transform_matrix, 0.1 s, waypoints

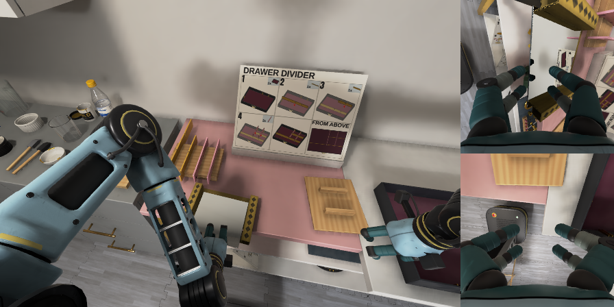R 326 -317 127, 8 1 -100, 11 -99 0, 46, tips 19 -31 115, 19 32 115, -19 31 115, -19 -31 115. L 310 85 25, 65 8 -76, 76 1 65, 35, tips 18 25 131, 19 -26 131, -19 -26 131, -19 26 131. Base. Head 10 49. Camera 130 11 618, 65 11 -75, 17 -99 0
right matrix: 0.991 0.111 0.077 0.326 0.111 -0.994 0.006 -0.317 0.077 0.002 -0.997 0.127; gripper: 0.046; thumb: 0.019 -0.031 0.115; index: 0.019 0.032 0.115; middle: -0.019 0.031 0.115; ring: -0.019 -0.031 0.115
left matrix: -0.063 0.761 0.646 0.310 0.997 0.014 0.080 0.085 0.052 0.649 -0.759 0.025; gripper: 0.035; thumb: 0.018 0.025 0.131; index: 0.019 -0.026 0.131; middle: -0.019 -0.026 0.131; ring: -0.019 0.026 0.131
base: 0.000 0.000 0.000
head: 0.173 0.848

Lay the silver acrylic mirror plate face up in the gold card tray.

right gripper: 0.047; middle: -0.019 0.032 0.115; ring: -0.019 -0.033 0.114
left matrix: 0.076 0.758 0.647 0.313 0.997 -0.058 -0.050 0.084 0.000 0.649 -0.761 0.026; index: 0.019 -0.027 0.131
head: 0.160 0.848
